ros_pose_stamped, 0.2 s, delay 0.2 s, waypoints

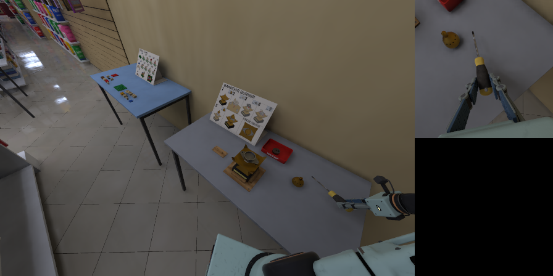R 438 -350 69, 28 22 -93, 62 -79 0, 32. Base. Camera -4 162 750, 66 23 -72, 34 -94 0
pose: {position: {x: 0.4383, y: -0.3497, z: 0.0687}, orientation: {x: -0.929, y: -0.322, z: -0.170, w: 0.061}}
gripper: {position: 0.0321}
base: {forward: 0.0000, left: 0.0000, turn_left: 0.000}

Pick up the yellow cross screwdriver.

pose: {position: {x: 0.4266, y: -0.3603, z: 0.1327}, orientation: {x: -0.945, y: -0.326, z: 0.019, w: -0.002}}
gripper: {position: 0.0000}
